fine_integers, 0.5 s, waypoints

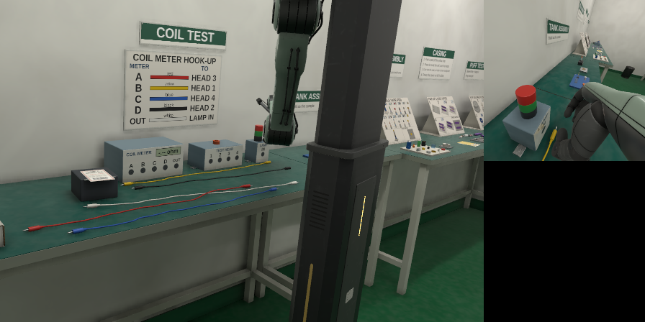R 487 -585 104, 43 -7 -90, -17 -98 -1, 15, tips 22 31 129, 23 77 131, 8 53 90, -13 48 80. Base. Camera -566 1073 510, 57 -78 -25, -79 -60 8
48717,-58524,10423,30170,-2647,6994,1497,2224,3058,12881,2337,7673,13062,785,5258,8952,-1319,4834,7990,0,0,0

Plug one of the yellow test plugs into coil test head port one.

48271,-59455,4688,29805,-3528,7209,299,2230,3841,12892,2428,6698,13072,765,5200,8987,-1314,4830,8067,-1,0,0
